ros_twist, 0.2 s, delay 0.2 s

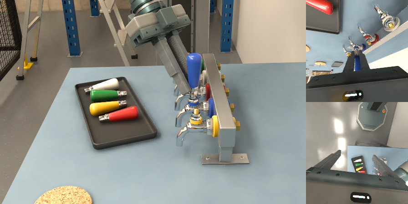R 478 -213 360, 0 0 -100, 0 100 0, 128. L 848 56 111, 44 47 -76, -73 69 1, 18. Camera 1564 72 471, -87 -11 -48, -11 99 -4

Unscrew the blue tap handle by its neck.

right_twist: {linear: {x: 0.000, y: 0.000, z: 0.000}, angular: {x: 0.00, y: 0.00, z: 0.00}}
right_gripper: {position: 0.128}
left_twist: {linear: {x: 0.000, y: 0.000, z: 0.000}, angular: {x: 0.00, y: 0.00, z: 0.00}}
left_gripper: {position: 0.007}
